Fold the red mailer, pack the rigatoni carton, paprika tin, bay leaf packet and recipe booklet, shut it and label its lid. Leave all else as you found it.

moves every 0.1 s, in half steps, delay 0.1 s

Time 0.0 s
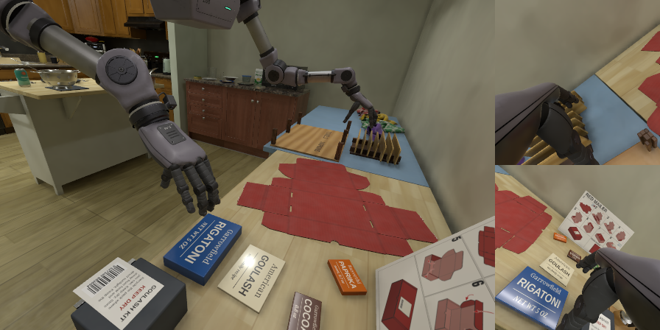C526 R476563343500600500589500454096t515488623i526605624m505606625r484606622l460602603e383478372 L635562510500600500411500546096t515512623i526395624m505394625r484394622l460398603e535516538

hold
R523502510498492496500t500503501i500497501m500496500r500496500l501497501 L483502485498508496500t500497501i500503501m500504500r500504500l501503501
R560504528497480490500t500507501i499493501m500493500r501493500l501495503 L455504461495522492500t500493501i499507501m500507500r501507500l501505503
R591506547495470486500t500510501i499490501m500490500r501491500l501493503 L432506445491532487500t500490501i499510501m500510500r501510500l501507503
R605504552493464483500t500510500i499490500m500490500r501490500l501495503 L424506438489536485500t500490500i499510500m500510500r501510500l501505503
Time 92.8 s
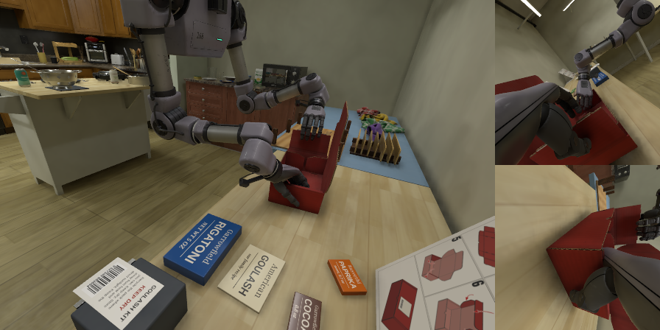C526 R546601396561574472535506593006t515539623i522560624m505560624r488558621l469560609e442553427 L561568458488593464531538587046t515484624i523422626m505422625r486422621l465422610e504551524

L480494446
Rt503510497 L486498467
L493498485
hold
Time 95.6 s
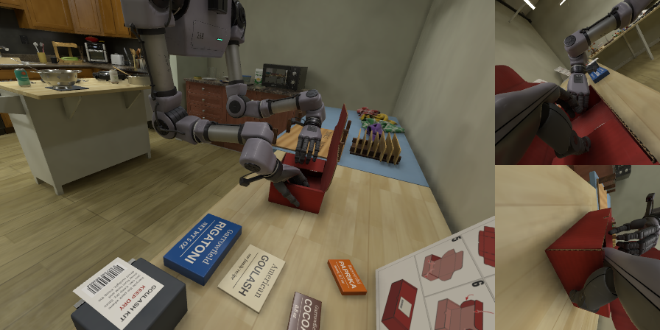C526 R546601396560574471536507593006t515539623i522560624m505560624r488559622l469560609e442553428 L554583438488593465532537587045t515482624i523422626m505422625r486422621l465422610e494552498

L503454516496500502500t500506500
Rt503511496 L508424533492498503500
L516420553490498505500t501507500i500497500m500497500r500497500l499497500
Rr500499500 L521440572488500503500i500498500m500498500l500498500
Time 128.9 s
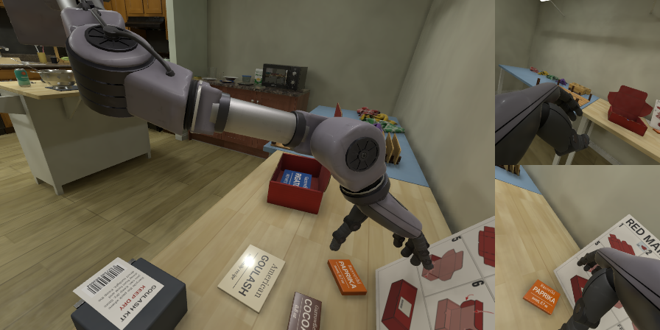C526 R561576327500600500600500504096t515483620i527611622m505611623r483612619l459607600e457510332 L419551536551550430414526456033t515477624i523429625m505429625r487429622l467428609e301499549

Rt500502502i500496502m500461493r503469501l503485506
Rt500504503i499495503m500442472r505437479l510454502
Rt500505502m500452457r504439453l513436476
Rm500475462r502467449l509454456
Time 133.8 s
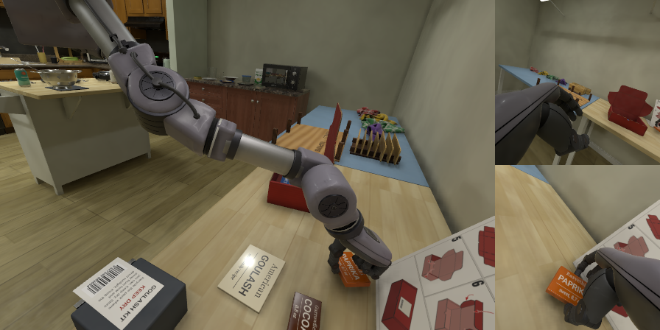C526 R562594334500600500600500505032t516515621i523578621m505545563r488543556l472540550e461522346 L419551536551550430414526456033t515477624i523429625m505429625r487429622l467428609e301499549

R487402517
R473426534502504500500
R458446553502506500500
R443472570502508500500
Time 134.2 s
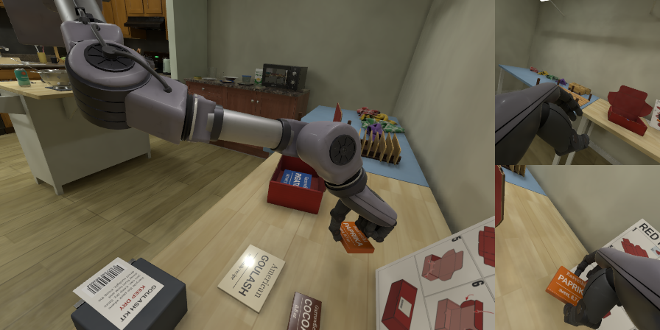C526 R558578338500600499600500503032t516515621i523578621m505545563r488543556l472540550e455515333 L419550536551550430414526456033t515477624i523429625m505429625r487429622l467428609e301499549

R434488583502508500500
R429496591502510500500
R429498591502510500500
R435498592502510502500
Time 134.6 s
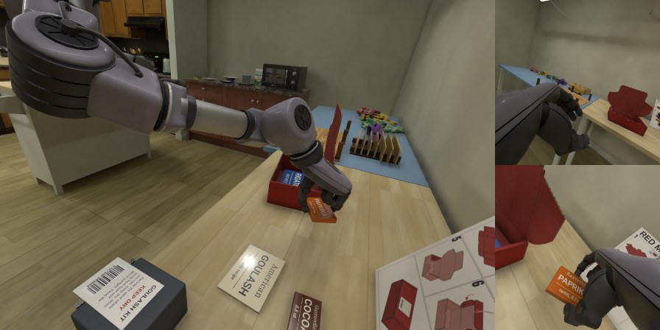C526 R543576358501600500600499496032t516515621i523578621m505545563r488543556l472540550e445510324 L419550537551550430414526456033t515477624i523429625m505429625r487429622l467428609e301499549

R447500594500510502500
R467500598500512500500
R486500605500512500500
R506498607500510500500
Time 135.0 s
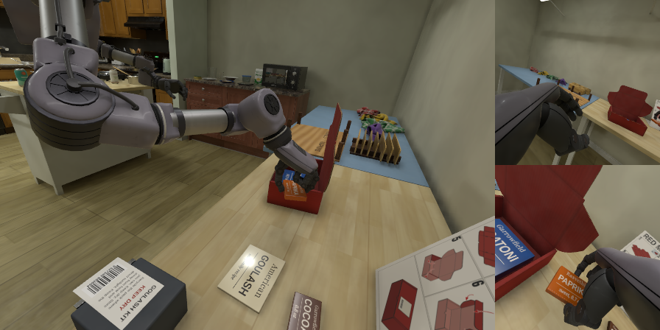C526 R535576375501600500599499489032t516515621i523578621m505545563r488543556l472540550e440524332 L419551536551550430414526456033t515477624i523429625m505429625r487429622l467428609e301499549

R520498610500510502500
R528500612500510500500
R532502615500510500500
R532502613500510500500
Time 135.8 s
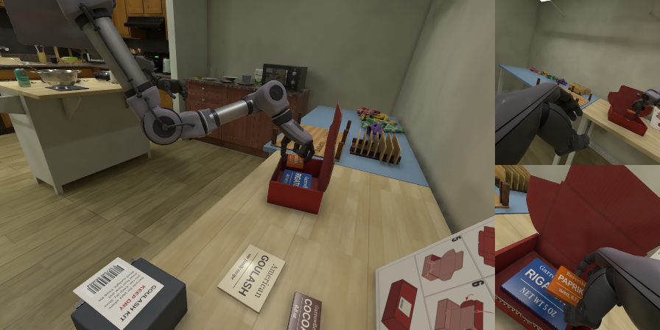C526 R545575421500600501597500475032t516515621i523578621m505545563r488543556l472540550e447546394 L419551537551550430414526456033t515477624i523429625m505429625r487429622l467428609e301499549

R529500598500510500500
R516500557
hold
R498502498500500498500
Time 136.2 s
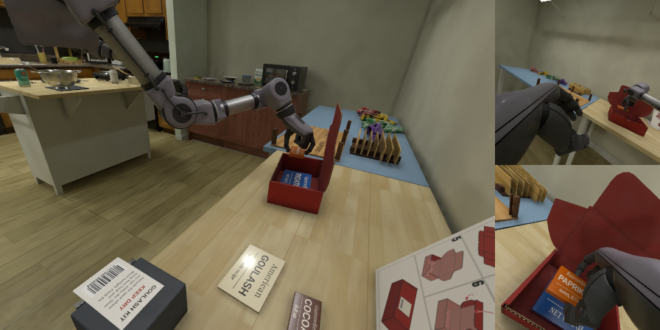C526 R550575437499600500595501470032t516515621i523578621m505545563r488543556l472540550e452540413 L419550537551550430414526456033t515477624i523429625m505429625r487429622l467428609e301499549

hold
hold
R514534495
R525568490
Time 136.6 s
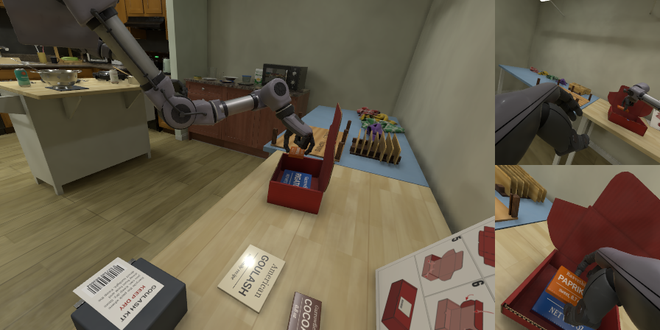C526 R550576437500600501595500470032t516515621i523578621m505545562r488543556l472540550e452541413 L419550537551550430414526456033t515477624i523429625m505429625r487429622l467428609e301499549

R521588491
R508588497
R500572500
R498546500
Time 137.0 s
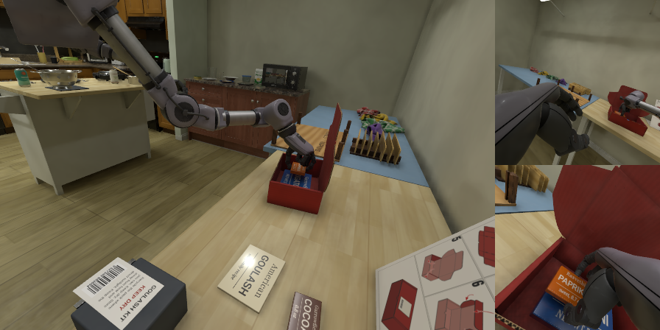C526 R553594435500600500595500470032t516515621i523578621m505545562r488543556l472540550e454539413 L419551537551550430414526456033t515477624i523429625m505429625r487429622l467428609e301499549

R500522500
hold
hold
hold
Rt501501500i500497500
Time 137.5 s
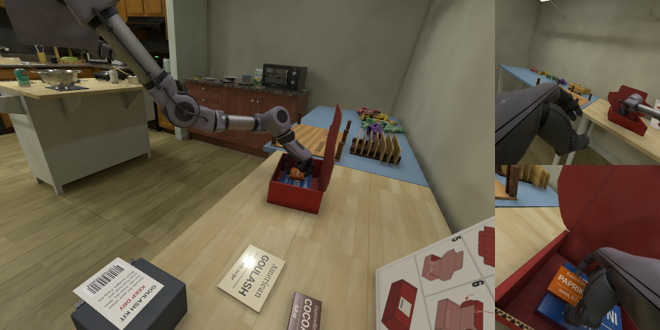C526 R553597436500600501595500470032t516515621i523578621m505545562r488543556l472540550e454539413 L419551536551550430414526456033t515477624i523429625m505429625r487429622l467428609e301499549

Rt500499500i500499500
R498502500t500499501i500500501
Ri500501502
Rt500499502i500501503
Rt500498501i500501503
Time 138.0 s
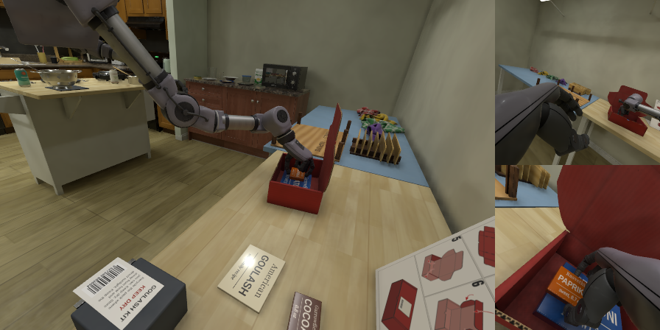C526 R554597436500600501595500470033t516514622i524580624m505545562r488543556l472540550e454539413 L419551536551550430414526456033t515477624i523429625m505429625r487429622l467428609e301499549

Rt500494502i500503503
Rt500493501i500504502
Rt500497501i500505502
Rt500501500
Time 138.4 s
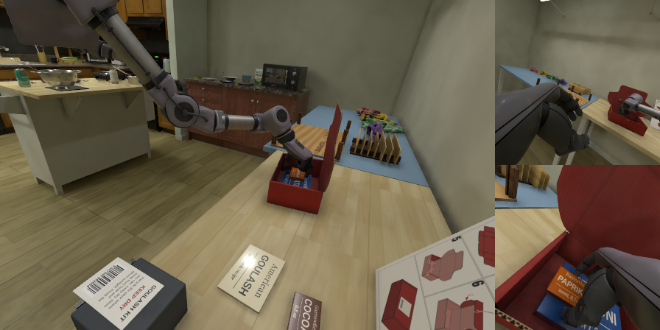C526 R554596436501600501595499470040t516508624i523580626m505545562r488543556l472540550e454539413 L419551536551550430414526456033t515477624i523429625m505429625r487429622l467428609e301499549

Ri500506501
hold
Ri501506500
Ri501506500
hold
Ri501505499
hold
R498506498
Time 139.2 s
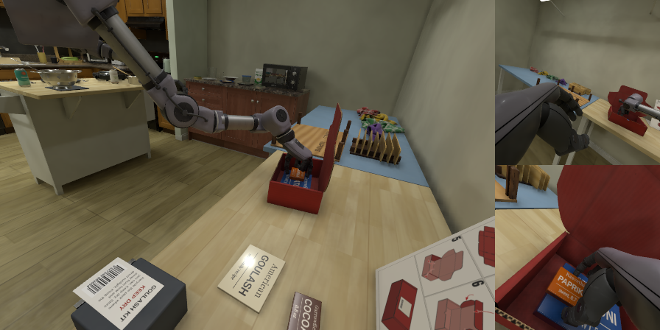C526 R554596436501600501595499470040t516510624i524584627m505545562r488543556l472540550e454539413 L419551536551550430414526456033t515477624i523429625m505429625r487429622l467428609e301499549

R498504498
R498502498
R498488498i500502500
R498468498i500501500
R498440500t500498500i500501500m500499503r500499502l500499502
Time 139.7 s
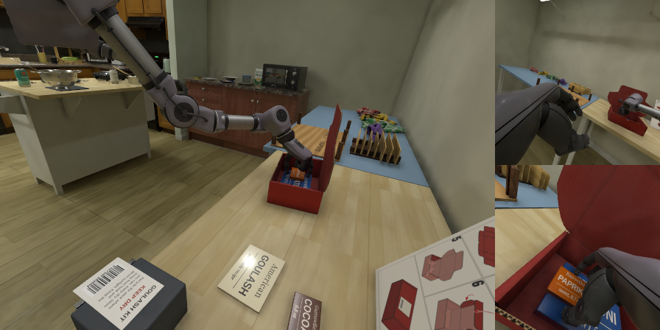C526 R553596436500600501595500470041t516510624i524587626m505545562r488543556l472540550e454540412 L419551537551550430414526456033t515477624i523429625m505429625r487429622l467428609e301499549

R494416502t499494501i500503500m500499507r500499505l501498505
R476406496t499493501i500504500m500498507r500499505l501498506
R453416487t500494500i501504499m500500506r500499505l500499505
R426442473t500496499i500503499m500500505r500499505l500500504
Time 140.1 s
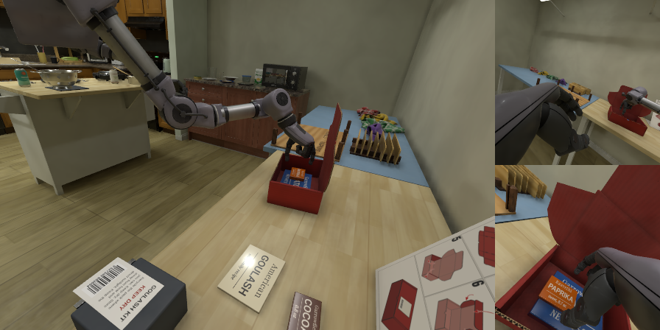C526 R552580435501600501595499470047t515504625i524589626m505543569r488542560l473538555e452541412 L419550537551550430414526456033t515477624i523429625m505429625r487429622l467428609e301499549

R404474463t500497500r500499504
R418496468r500499503
R455500483i500501500m500500501
hold
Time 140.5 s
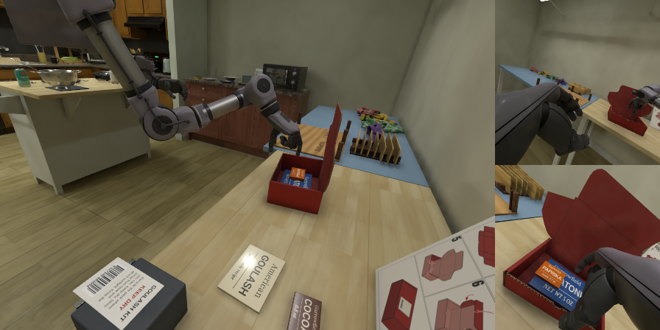C526 R534573429501600501595500470053t515500625i525592625m505543574r489540566l473538559e438549405 L418551536551550430414526456033t515477624i523429625m505429625r487429622l467428609e301499549

R502500500
hold
B499498497
R500500500 B498491486
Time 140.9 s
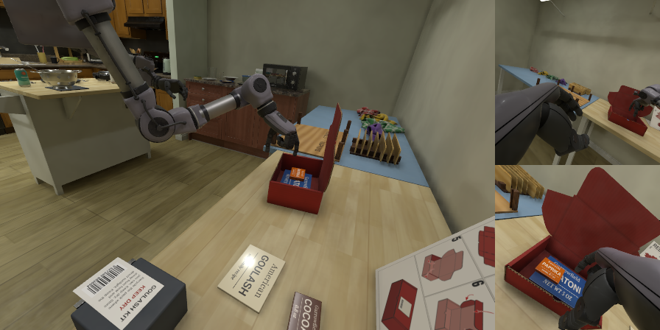C526 R534573429500600501595500470054t515500625i525593625m505543574r489540566l473538559e438549405 L419551536551550430414526456033t515477624i523429625m505429625r487429622l467428609e301499549

B495481472
B492471456
B489463443
B487457434
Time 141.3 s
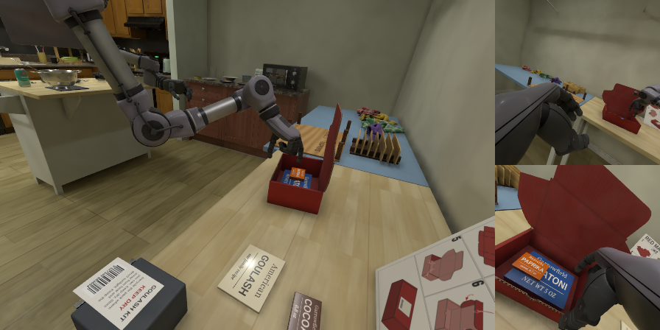C526 R535573411500600501593500463054t515500625i525593625m505543574r489540566l473538559e438549394 L428550527546550427411526462033t515477624i523429625m505429625r487429622l467428609e312499547

B485452427
B484450423
B484451424
B485452426
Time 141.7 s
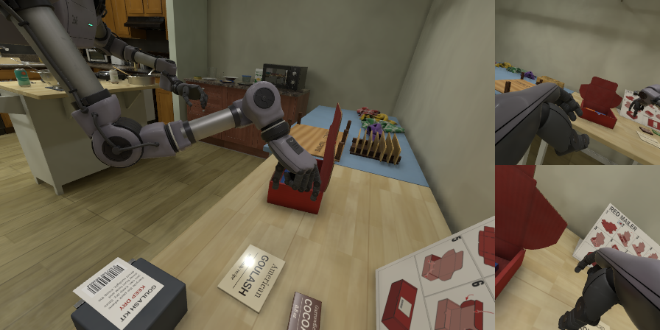C526 R531572352500600500582500443054t515500625i525593625m505543574r489540566l473538559e431549354 L453551489528550418405526483033t515477624i523429625m505429625r487429622l467428609e348499534

B486456432
B489464444
B492472457
B495481470
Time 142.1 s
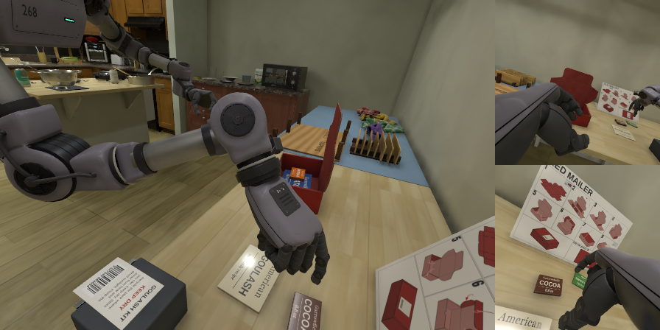C526 R519572310501600500571500430054t515500625i525593625m505543574r489540566l473538559e423549333 L465551458514550414403526499033t515477624i523429625m505429625r487429622l467428609e365499523

B498491486
hold
hold
hold
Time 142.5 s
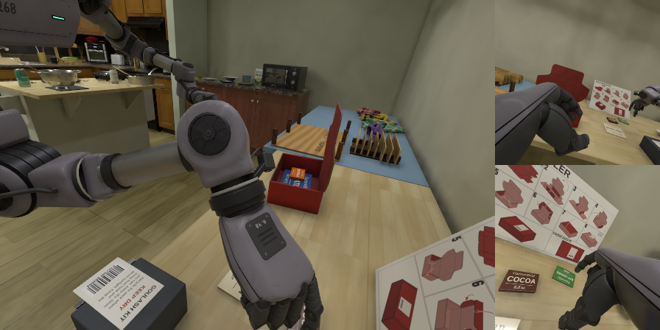C526 R513573297500600501567500426054t515500625i525593625m505543574r489540566l473538559e419549325 L468551448509550414404526505033t515477624i523429625m505429625r487429622l467428609e372499518

hold
hold
hold
R514504467500494500500
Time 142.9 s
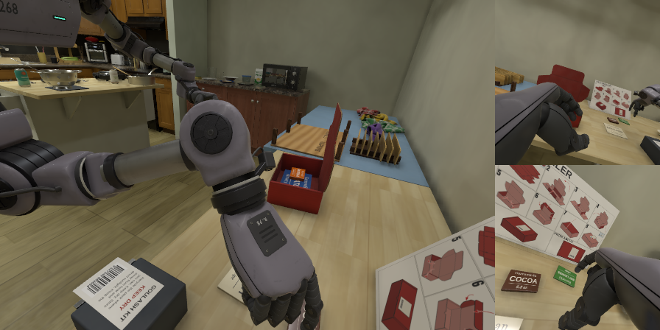C526 R514573298500600500567500426054t515500625i525593625m505543574r489540566l473538559e419549325 L468551449509550414404526505033t515477624i523429625m505429625r487429622l467428609e372499518

R531508434500486500500
R538508413500484500500
R538508417500484500500
R538512419500484500500
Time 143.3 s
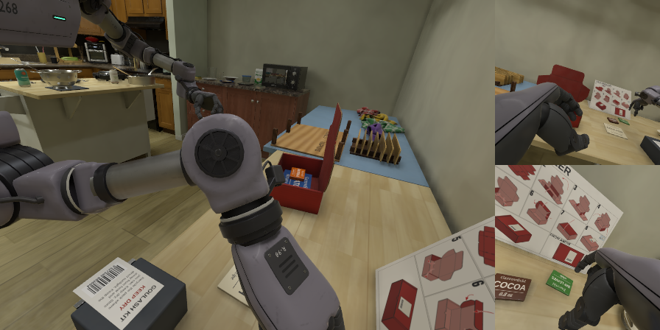C526 R519574287500600500573500431054t515500625i525593625m505543574r489540566l473538559e422546315 L468551449510550414404526505033t515477624i523429625m505429625r487429622l467428609e372499518

R536508424500484498500
R524504448
R509500481498496498500
R500502500
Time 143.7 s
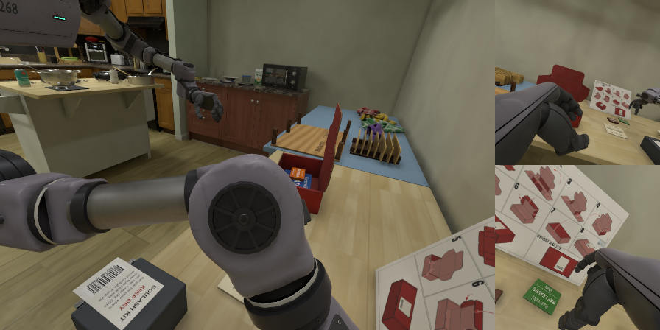C526 R525576272500600501579500439054t515500625i525593625m505543574r489540566l473538559e427541303 L468551449510550414404526505033t515477624i523429625m505429625r487429622l467428609e372499518

hold
R502506500500500500500
R510536505
R515568509
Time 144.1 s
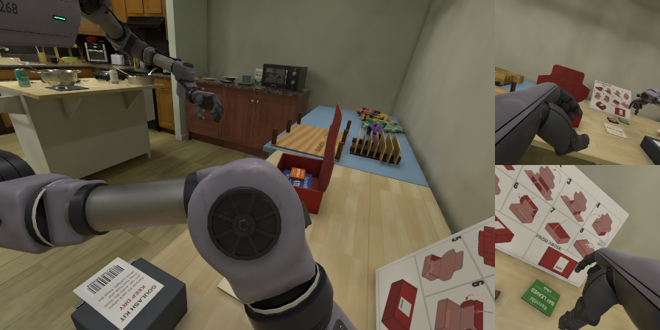C526 R525576273500600500579500439054t515500625i525593625m505543574r489540566l473538559e427542303 L468551449509550414404526505033t515477624i523429625m505429625r487429622l467428609e372499518

R517584513500502500500
R515576511
R512550507
R506526504
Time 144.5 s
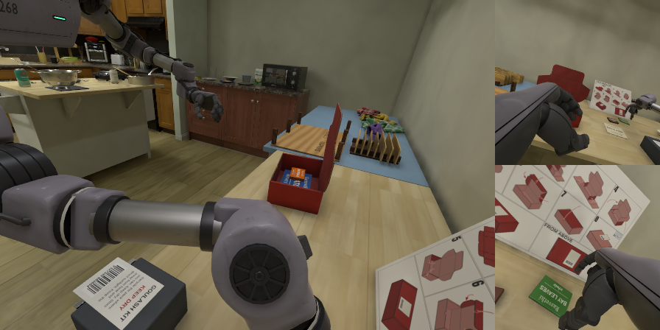C526 R529591275500600500579501439054t515500625i525593625m505543574r489540566l473538559e430541308 L468551449510550414404526505033t515477624i523429625m505429625r487429622l467428609e372499518

R502510502
R500504500
hold
hold
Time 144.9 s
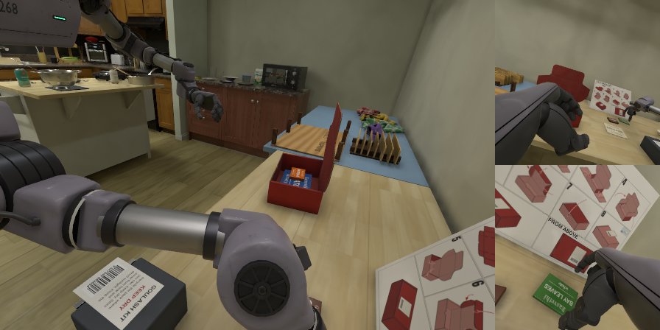C526 R529595275500600500579500438054t515500625i525593625m505543574r489540566l473538559e430541309 L468551449509550414404526505033t515477624i523429625m505429625r487429622l467428609e372499518

R503518510500502500500
R505534518
R505538518
R501530508
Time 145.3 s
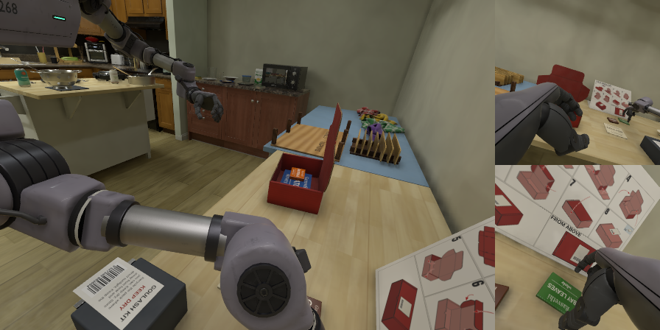C526 R530598277500600500578500438054t515500625i525593625m505543574r489540566l473538559e431541311 L468551449509550414404526505033t515477624i523429625m505429625r487429622l467428609e372499518

R500524500
R500520498i500498500
R500514500t500499500
R500508500t500504500i499494500m500500499r500500499
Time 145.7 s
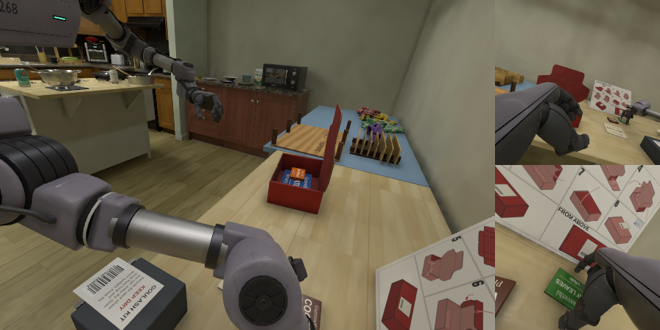C526 R530603278500600500578500438053t515500625i525593625m505543574r489540566l473538559e433540312 L468551449509550414404526505033t515477624i523429625m505429625r487429622l467428609e372499518

R500506500t500500499i500498500m500501500r500499500
R500506500t501503500i500496497
R498508500t501505498i500497496m500500501r500500501
R498510502t501506497i500496494
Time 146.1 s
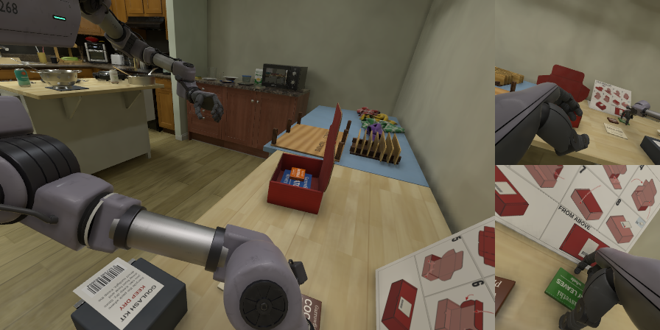C526 R530604278500600500578500438051t515500624i524588625m505544574r489539566l473538559e433540312 L468551449509550414404526505033t515477624i523429625m505429625r487429622l467428609e372499518

R498512502t501507495i500497495
R498512500t500508493i500497495
R498510500t500507493i500498496
Rt500504500i500497499m500500499r500500499
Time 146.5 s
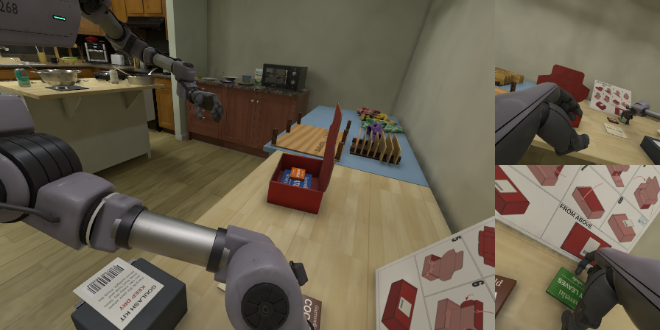C526 R530605278500600501578501438042t515506619i524583617m505544575r489540567l473538559e434540312 L468551449509550414404526505033t515477624i523429625m505429625r487429622l467428609e372499518

R500502500t500506500i499493498m500500497r500500497l500500499
Rt500501498i500500499m500500499r500500499l500500501
R498504500m500500501r500500501
Rt500501500i500501500r500500501
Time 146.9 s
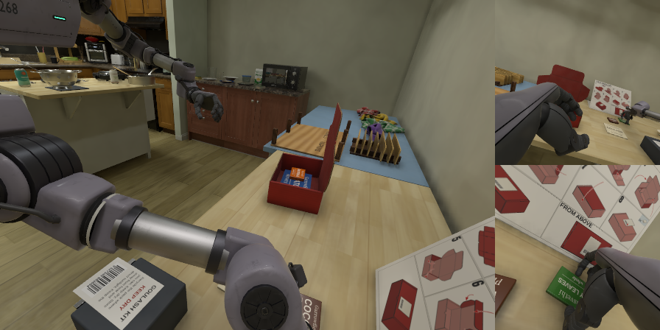C526 R530606278500600500578500438036t515511615i524580615m505544573r489540565l473538559e434540312 L468551449509550414404526505033t515477624i523429625m505429625r487429622l467428609e372499518

Rt501506500i500494498m500500498r500500499l500500498
Rt500510499i499490497m500500497r500500497
Rm500500497r500500497l500500497
Rt501508499m500500497r500500497l500500498
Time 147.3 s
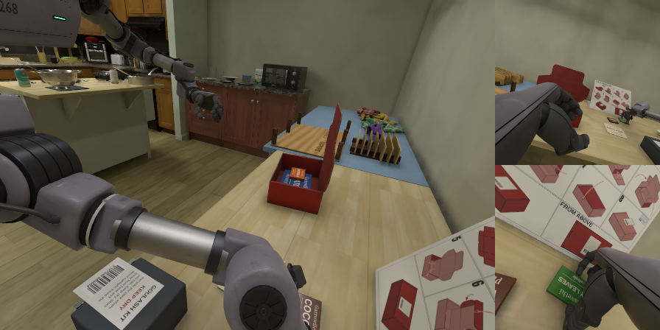C526 R530606278500600500578500438033t515513615i524578613m505544571r489540564l473538558e434540312 L468551449509550414404526505033t515477624i523429625m505429625r487429622l467428609e372499518

Rt502508499m500500497r500500497l500500498
Rt502506499i500495499m500500497r500500497l500500498
Rt501503499i500498499m500500497r500500497l500500498
hold
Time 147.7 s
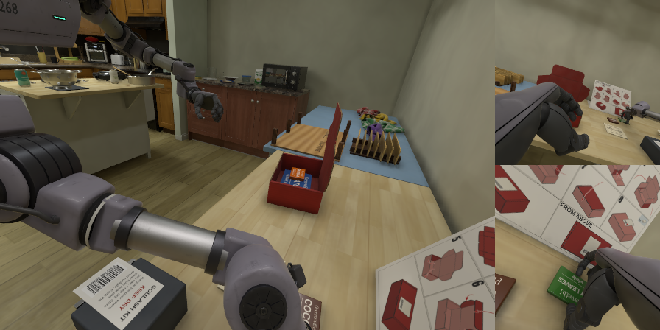C526 R530606278500600500578500438031t515514614i524577613m505544568r489540560l473538555e434540312 L468551449509550414404526505033t515477624i523429625m505429625r487429622l467428609e372499518

R498498500t501505499i500496499m500501498r500501499l500501498
R498492500t501506499i500495499m500501498
R500484500t501507498i499494498r500501499l500501498
R502480500i499493498m500500498r500501499
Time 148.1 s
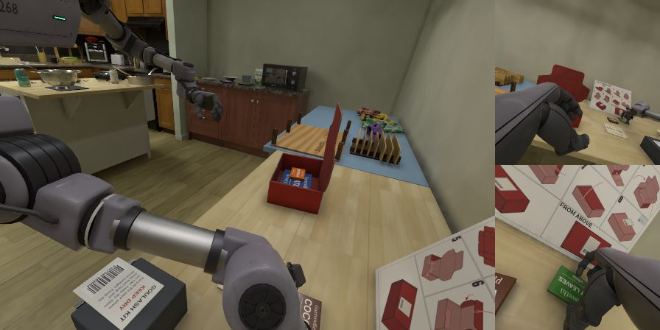C526 R530605278500600500578500438032t515514614i524577613m505545565r488541558l473539553e433540312 L468551449509550414404526505033t515477624i523429625m505429625r487429622l467428609e372499518

R502476500t501507499r500501498l500501499
R500472500l500501499
R500476500r500501499
R500486500
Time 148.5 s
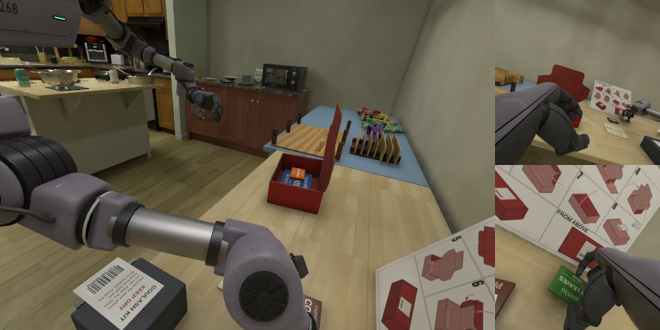C526 R530600278500600500578500438031t515515613i524577612m505545563r488542556l472540551e432541312 L468551449509550414404526505033t515477624i523429625m505429625r487429622l467428609e372499518

R500494500
hold
hold
hold
